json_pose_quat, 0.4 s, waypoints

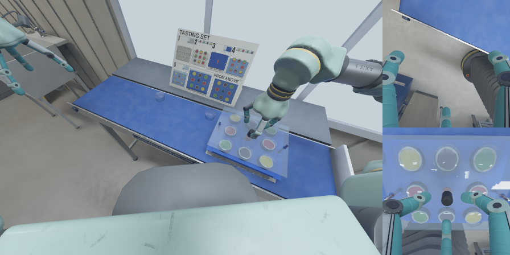R 353 -261 131, 0 0 -100, -86 -50 0, 59, tips 0 -37 147, 31 18 147, -33 20 147. L 520 458 271, 0 0 -100, 39 -92 0, 142, tips 0 82 147, 71 -41 147, -71 -41 147. Base. Camera 98 -6 509, 58 -5 -81, -8 -100 0
{"right": {"position": [0.353, -0.261, 0.131], "rotation": [0.000, 0.867, -0.498, -0.002], "gripper": 0.059, "thumb": [0.000, -0.037, 0.147], "index": [0.031, 0.018, 0.147], "middle": [-0.033, 0.020, 0.147]}, "left": {"position": [0.520, 0.458, 0.271], "rotation": [0.001, -0.980, -0.201, -0.001], "gripper": 0.142, "thumb": [0.000, 0.082, 0.147], "index": [0.071, -0.041, 0.147], "middle": [-0.071, -0.041, 0.147]}, "base": [0.000, 0.000, 0.000]}

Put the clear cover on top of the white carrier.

{"right": {"position": [0.352, -0.262, 0.220], "rotation": [0.001, 0.865, -0.502, 0.000], "gripper": 0.078, "thumb": [0.000, -0.047, 0.147], "index": [0.041, 0.024, 0.146], "middle": [-0.041, 0.024, 0.147]}}
